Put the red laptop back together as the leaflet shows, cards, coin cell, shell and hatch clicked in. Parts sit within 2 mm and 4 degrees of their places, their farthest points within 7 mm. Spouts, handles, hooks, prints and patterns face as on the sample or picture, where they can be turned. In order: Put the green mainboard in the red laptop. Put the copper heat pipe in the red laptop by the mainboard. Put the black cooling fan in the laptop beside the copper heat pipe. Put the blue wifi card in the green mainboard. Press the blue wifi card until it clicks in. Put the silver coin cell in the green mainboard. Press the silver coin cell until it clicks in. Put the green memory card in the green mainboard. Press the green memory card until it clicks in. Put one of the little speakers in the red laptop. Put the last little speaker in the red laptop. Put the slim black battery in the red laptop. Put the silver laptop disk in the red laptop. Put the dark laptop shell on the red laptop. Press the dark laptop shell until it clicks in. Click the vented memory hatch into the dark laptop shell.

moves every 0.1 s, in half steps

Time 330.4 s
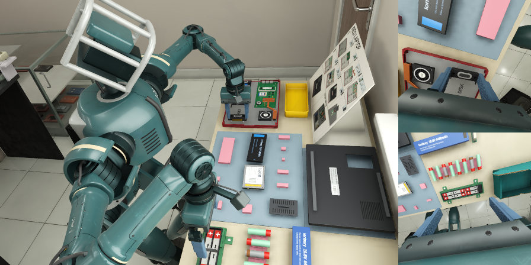C541 R482655348500600501478501402110e425633312 L508706503500600500402500519059e473646569

L491524509502508500500
L498518502500502500500
hold
hold
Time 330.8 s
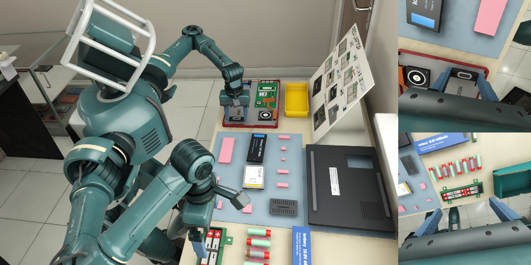C541 R482655348500600501478501402110e425633312 L507709504500600500402500522059e472647569

hold
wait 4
L500506502
L502510502
L502512502
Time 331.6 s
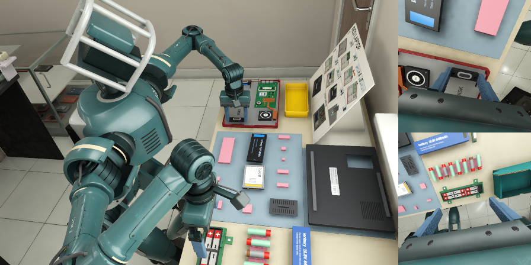C541 R482655348500600501478501402110e425633312 L508711504500600500402500521059e472647569

L500512500
L498512500
L500510500
L500506500
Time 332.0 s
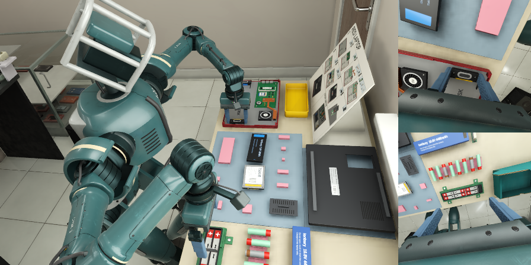C541 R482655348500600501478501402110e425633312 L508713504500600500402500521059e472648569

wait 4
L500500500
L500500500500500500510
L500500500500500500509
hold
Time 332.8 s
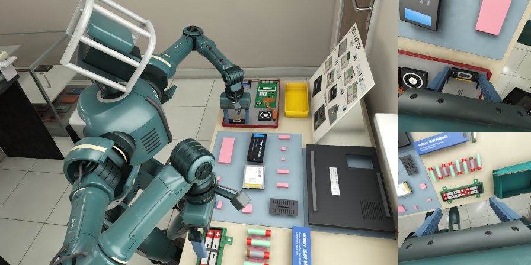C541 R482655348500600501478501402110e425633312 L508713504500600500402500521068e472648569

hold
L500498500
L500490500
L500478498
L503462494
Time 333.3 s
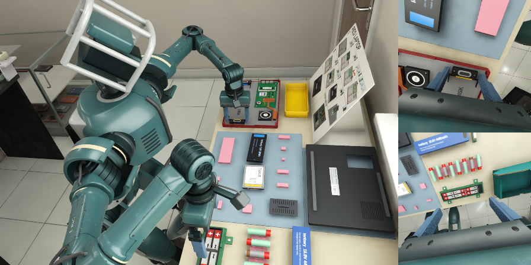C541 R482655348500600501478501402110e425633312 L508709504500600500402500521068e472648569

L507452487500502500506
L516458466
L528472441500502500500e568490462
L537486419500504500500e588490444
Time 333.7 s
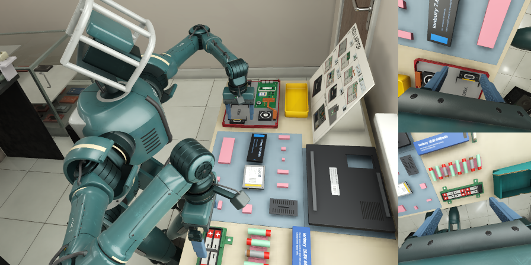C541 R482654348500600501478501402110e425633312 L512702494500600500403500523074e480646565

L542496409500504500500e593494429
L544502407500504500500e586500424
L542506411500504500500e574502423
L534516428e555506435
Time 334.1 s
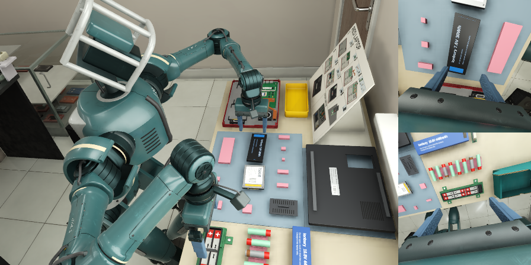C541 R482655348499600501478501402110e425633312 L521702474500600500403500526074e499645548

L524524447498502498500e535506452
L513526472498502498500
L505522489
L500514500
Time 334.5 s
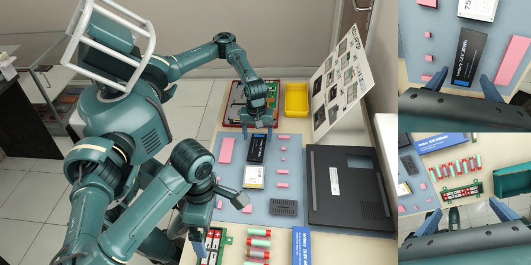C541 R482655348500600501478501402110e425633312 L524707469500600500404500527074e504647541

hold
hold
L500500500
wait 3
L500510500
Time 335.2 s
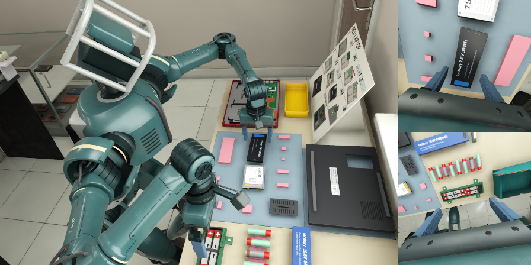C541 R482655348500600501478501402110e425633312 L524708469500600500404500527074e504647542

L500520500
L500524500
L502520500
L502512500
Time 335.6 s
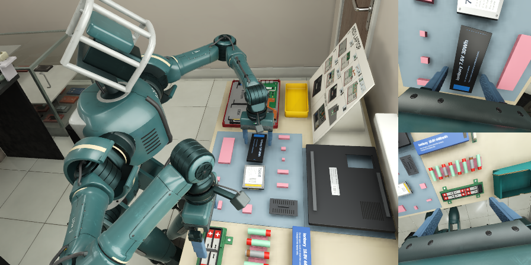C541 R482655348500600501478501402110e425633312 L524712469500600500404500527074e504649541

hold
hold
L498500500500500502476
hold
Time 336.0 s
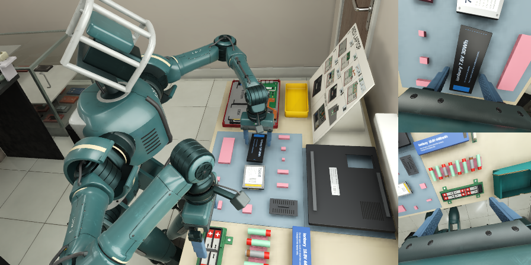C541 R482655348500600501478501402110e425633312 L524713469499600500404500527065e504649541

hold
hold
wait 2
L500498500
L500490500
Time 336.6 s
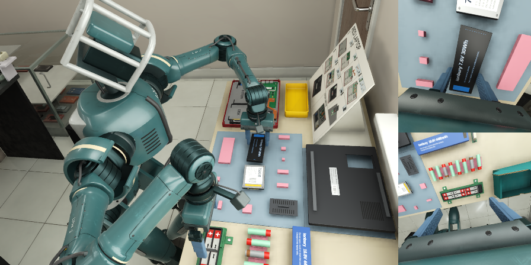C541 R482655348500600501478501402110e425633312 L524713469499600500404499527055e504649541

L500478500
L501464508
L499454524
L498462553
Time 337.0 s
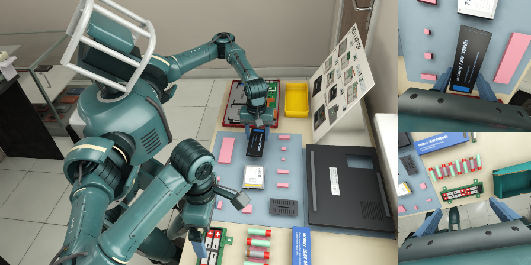C541 R482655348499600501478501402110e425633312 L523706472500600500404500527055e502647544

L495478579500498500500
L495492597
L493498603500498500500
L494500607
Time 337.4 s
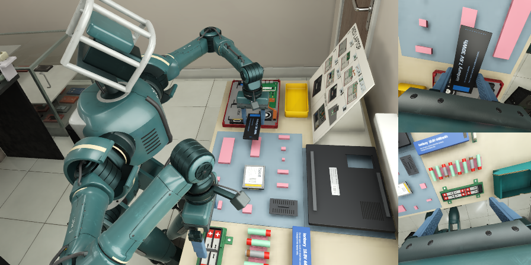C541 R482655348500600501478501402110e425633312 L523703488500600500403500526055e489646558

L494500607500498500500
L494500607
L492498608502498500500
L492498608
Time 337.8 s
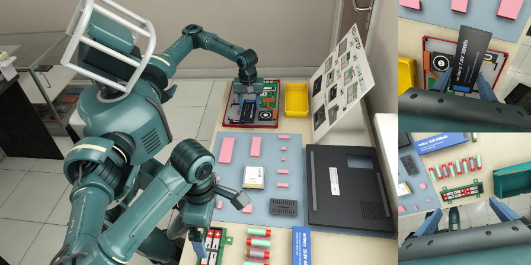C541 R482655348499600501478501402110e425633312 L521703515500600500403500524055e471646570

L494500605500498500500
L494500607
L494500607500498500500
L493500603502498500500
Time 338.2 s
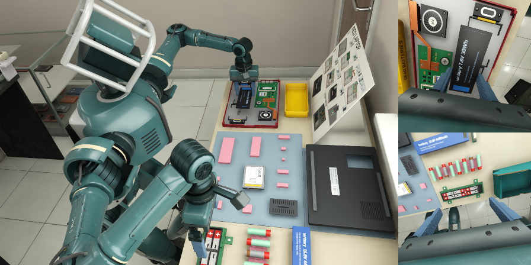C541 R482655348500600501478501402110e425633312 L520703535500600499403500524055e455646575

Re500498500 L493504597502498500500e453506507
L495516579500498500500
L498526557
L497528530
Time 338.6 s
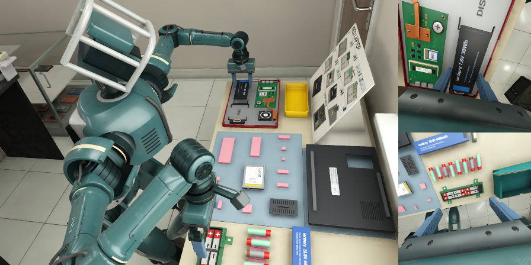C541 R482655348499600501478501402110e425633312 L519706555500600499402500522055e447646577

L499522510
L500512500
L500504500
hold
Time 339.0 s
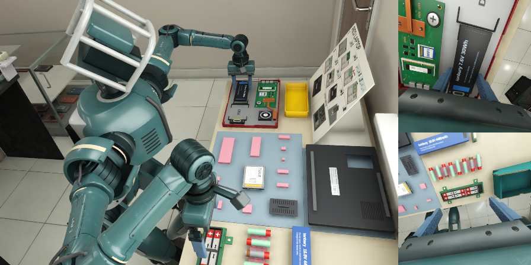C541 R482655348500600501478501402110e425633312 L519710556500600500402500522055e447646577

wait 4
L500502498
L500508498
L500512500
L502510500
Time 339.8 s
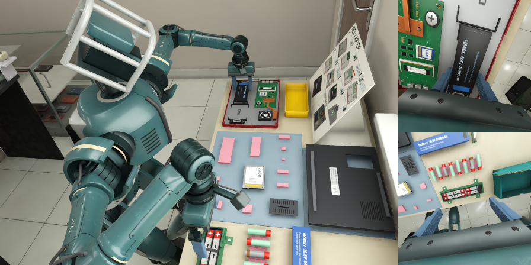C541 R482655348500600501478501402110e425633312 L519711556500600500402500522055e447646577

L500510500
L500510500
hold
hold
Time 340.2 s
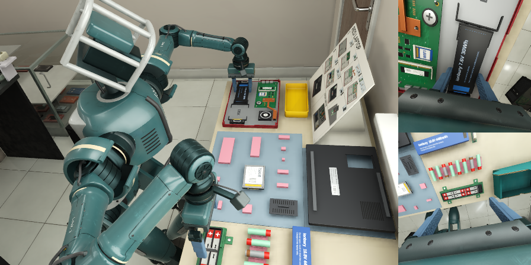C541 R482655348500600501478501402110e425633312 L519713556500600500402500522055e448646577

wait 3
L500500500
L500500500500498498510
L500500500500498498509
hold
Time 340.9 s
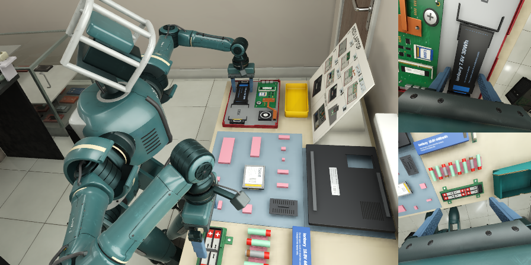C541 R482655348500600501478501402110e425633312 L519713556501600500402501521064e447646577

hold
L500498500
L500490500
L500480500
L500464496
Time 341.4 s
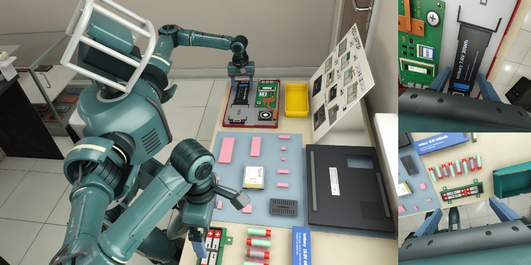C541 R482655348500600501478501402110e425633312 L519711556501600500402501521064e447646577

L499452488500500500524
L500458464
L499470440
L499484416
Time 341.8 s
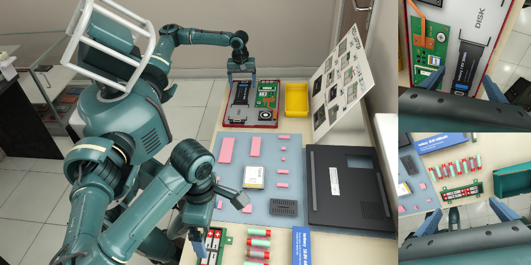C541 R482655348500600501478501402110e425633312 L519702549501600500402501521087e448646576

L497494402
L499500398
L499502398
L498500396
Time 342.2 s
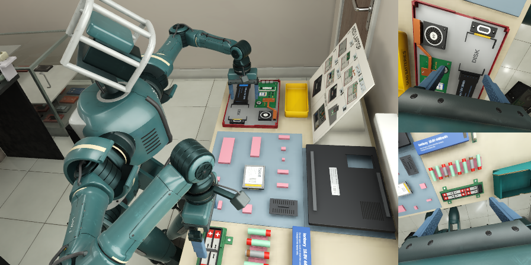C541 R482655348500600501478501402110e425633312 L518701527501600500402501521088e459646574

L496500396
L497500398500498502500
Re500500500 L499500398e582494461
L498500394
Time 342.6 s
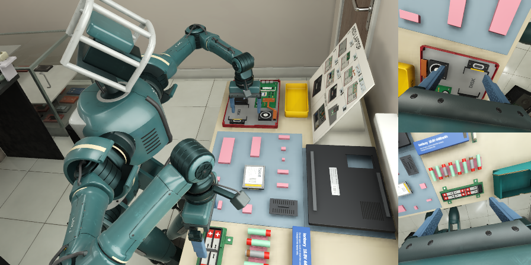C541 R482655348499600501478501402110e425633312 L517701502500600501402500520088e476646567

L499500398
L496500396
L498500396
Re500502500 L497500398e572494426
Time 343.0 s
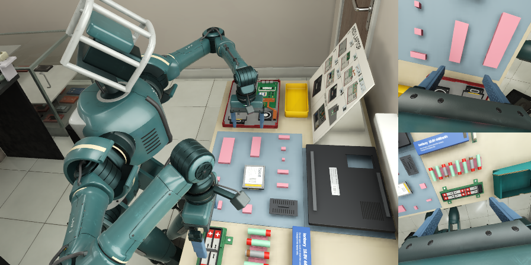C541 R482655348500600501478501402110e425633312 L516702479500600501402500520088e494646553

L496500396e569492416
L497500398e561498415
L499500398498498500500e554500407
L499500398
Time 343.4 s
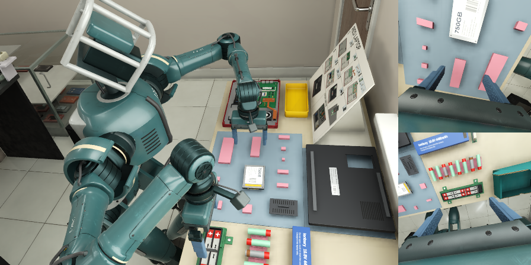C541 R482655348499600501478501402110e425633312 L516702457500600500402499519088e508645534

L498500396
L497502398
L497504406
L498514424
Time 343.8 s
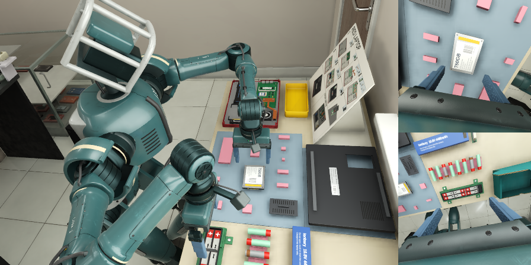C541 R482655348500600501478501402110e425633312 L515702436499600500402499519088e515646513

L498526442
L501528470e503510472
L501522490e501502490
L500512500e500500500
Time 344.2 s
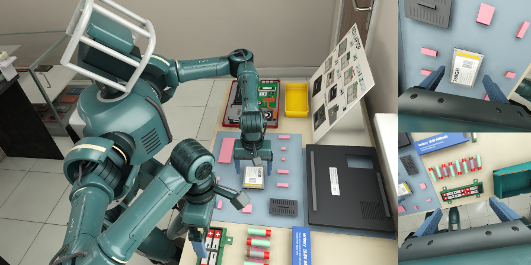C541 R482655348499600501478501402110e425633312 L515707430500600500402500519088e516648505

Le500500500
hold
hold
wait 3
L500506500
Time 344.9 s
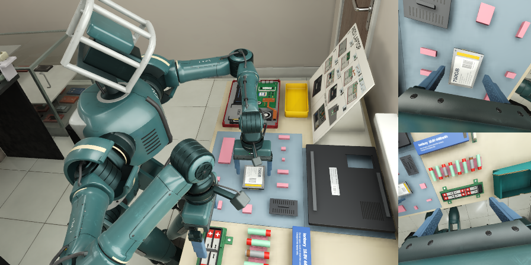C541 R482655348500600501478501402110e425633312 L515708430500600500402500519088e516647505

L502512500
L502518500
L500520500
L500518500500500498500
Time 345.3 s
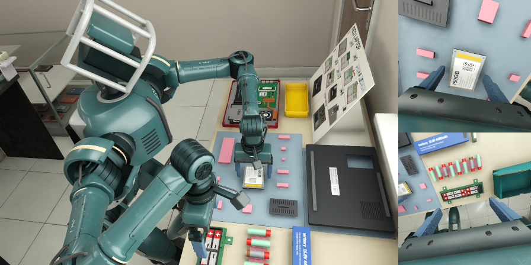C541 R482655348500600501478501402110e425633312 L515711430499600500402499519088e516649505

L500514500
hold
hold
L500500500500500500476
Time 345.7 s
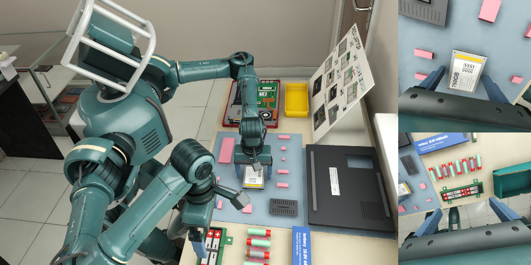C541 R482655348500600501478501402110e425633312 L515713430500600500402500519088e516650505

hold
hold
hold
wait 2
L500498500
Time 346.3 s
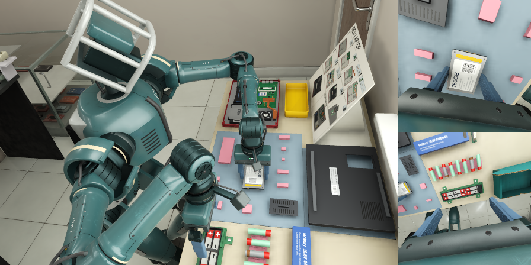C541 R482655348500600501478501402110e425633312 L515713430500600500402500519069e516650505

L500490500
L500478502
L499462510
L499454524
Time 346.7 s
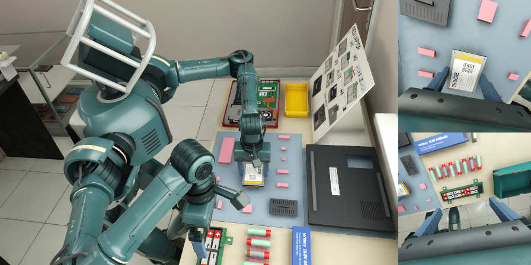C541 R482655348499600501478501402110e425633312 L515708431500600500402500519069e516648506

L498464555
L495478583
L495490599
L494498605
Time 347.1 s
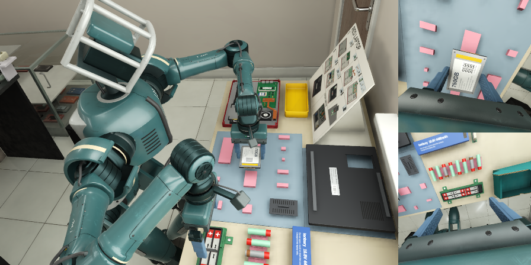C541 R482655348500600501478501402110e425633312 L514703447501600499402501519069e513646522

L494502609e455494606
L494500609502502502500
L494498609
L494500607
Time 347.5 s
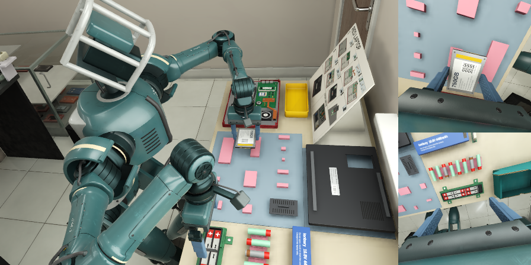C541 R482655348500600501478501402110e425633312 L513703471500600500402500520069e501645545

L494500609
L494500611500502500500
L494500609
L494500609
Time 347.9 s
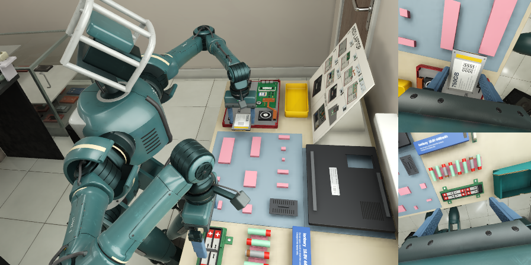C541 R482655348499600501478501402110e425633312 L512703495500600499402500521069e482646564

L494502607
L493504601
L495516583
L499528559
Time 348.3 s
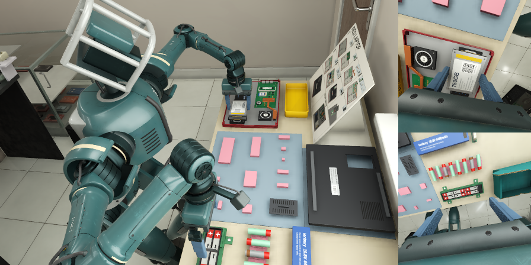C541 R482655348500600501478501402110e425633312 L511705516500600499402500521069e463646573

L500530532
L499526510
L500514500
L500504500
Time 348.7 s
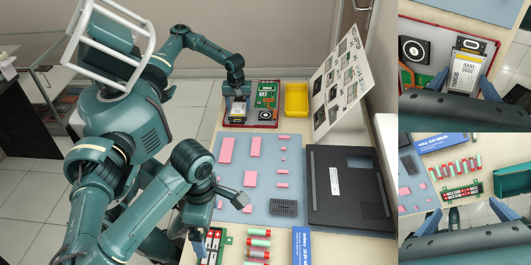C541 R482655348500600501478501403110e425633312 L511710520500600500402500521069e460646574

hold
hold
L500498500500502500500
hold
hold
